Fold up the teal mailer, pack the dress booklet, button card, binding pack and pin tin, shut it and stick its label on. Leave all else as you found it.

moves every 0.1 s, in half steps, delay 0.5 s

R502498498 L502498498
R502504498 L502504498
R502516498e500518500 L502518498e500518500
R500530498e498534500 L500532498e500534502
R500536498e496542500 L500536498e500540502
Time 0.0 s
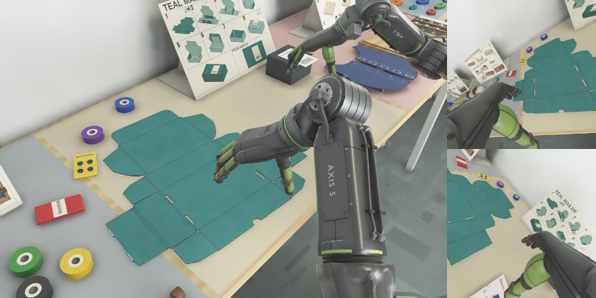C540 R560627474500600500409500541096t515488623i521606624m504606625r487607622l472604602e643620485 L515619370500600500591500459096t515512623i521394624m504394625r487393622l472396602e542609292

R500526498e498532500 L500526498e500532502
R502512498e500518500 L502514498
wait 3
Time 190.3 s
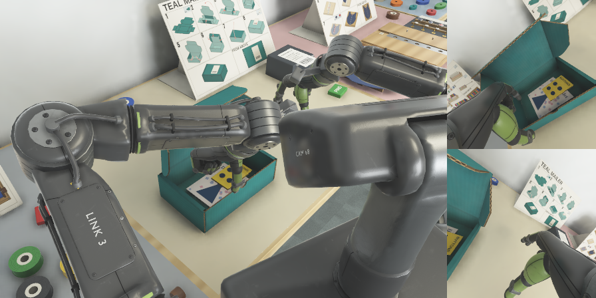C540 R545639448500600500448500586096t515488623i524605624m507606625r490540566l479539560e628605401 L495638386500600501571501430047t515496623i515411624m506456574r490460566l479461559e440580337

L459494486500548500500
L469494491500542500500
L482496494500524500500
hold
hold
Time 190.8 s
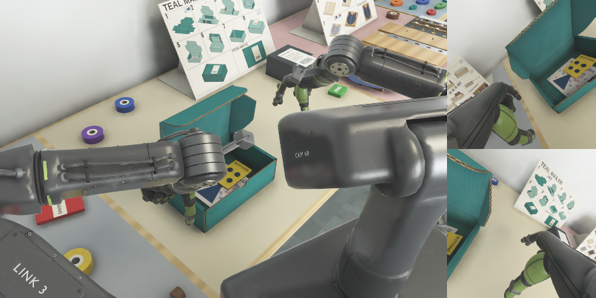C540 R545638448500600500448500586096t515488623i524605624m507606625r490540566l479539560e628605401 L476638370500600500556500417047t515496623i515411624m506456574r490460566l479461559e419586313

hold
hold
hold
Lt500501500i501499500m500500501
Lt500504501i502495501m499499512
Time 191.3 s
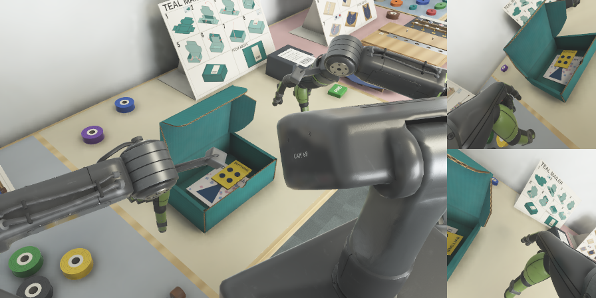C540 R545638448500600500448500586096t515488623i524605624m507606625r490540566l479539560e628605401 L470637368500600500535500406047t515496623i515411624m506456574r490460566l479461559e414591303

Lt500510501i505491501m499488532
Lt500513500i506487500m499459547
Lt500512499i507488499m501445539
Lm501450519
Lm501472502
Lm501488499
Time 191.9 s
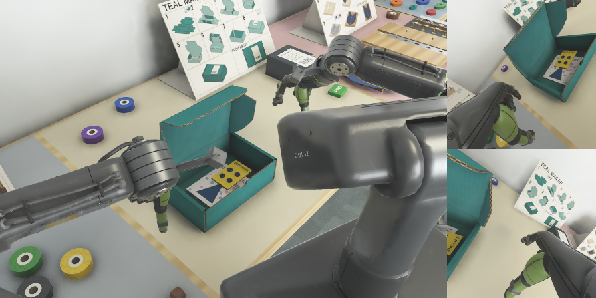C540 R545638448500600500448500586096t515488623i524605624m507606625r490540566l479539560e628605401 L471637369500600500535500406055t515500624i517406625m505456588r490460566l479461559e414591303

hold
L482500500t500489501i500512501m500512500
L451502504502498500500m500512499
L421506509502496500500t500486501i500513501m500511500
L400508513502496500500t500497500i500501500m500499500
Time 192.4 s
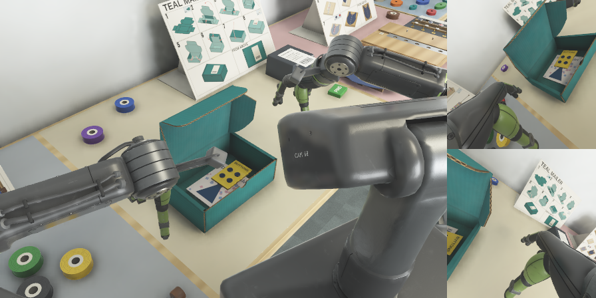C540 R545638448500600500448500586096t515488623i524605624m507606625r490540566l479539560e628605401 L471637369500600500535500406096t515512623i524394624m506395625r490460566l479461559e414591303

L392506517502494502500t500492500i500503500m500503500r500500499l500500499
L389504524502494502500t500498500i500500499m500501500r499500500l500501500
L394502537500496500500t500493500i500503500m500504500r500500499l500500499
L401498547502496500500t501500500i500502500m500504500r500500501l500500501
L405494556502496502500t500496500i500503500m500502500r501500500
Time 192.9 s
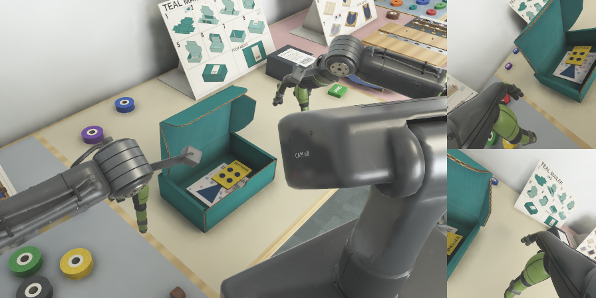C540 R545638448500600500448500586096t515488623i524605624m507606625r490540566l479539560e628605401 L455638371500600501537501407077t515499624i524407626m506406625r490460566l479461559e410598292

L404492560502496502500t500502500m500502500r500500501e502496528
L412494558
L425492550504496502500
L451494534i500499500
L481496514
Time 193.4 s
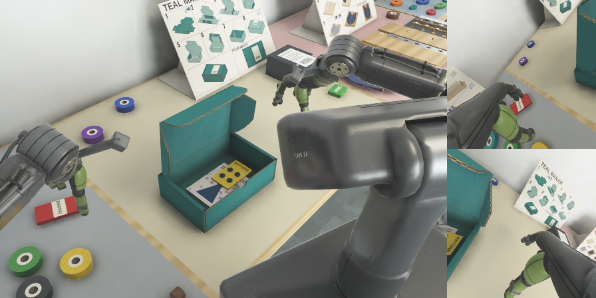C540 R544638448500600500448500586096t515488623i524605624m507606625r490540566l479539560e628605401 L426639382500600501541501409069t515494624i524410625m506410625r490460566l479461560e409604288

hold
hold
L502496498500500500500
hold
hold
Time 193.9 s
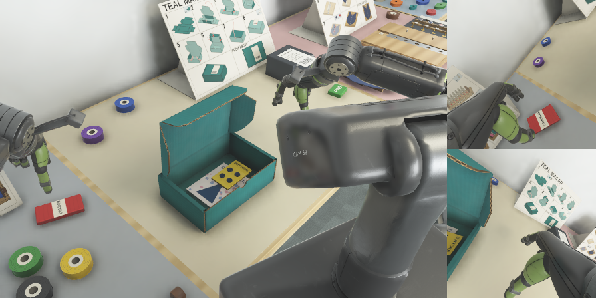C540 R544639448500600500448500586096t515488623i524605624m507606625r490540566l479539560e628605401 L409638393499600502543502410070t515495624i524411625m506411625r490460566l479461560e410603295

hold
hold
L504496500
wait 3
L502528496
L502558496500502500500
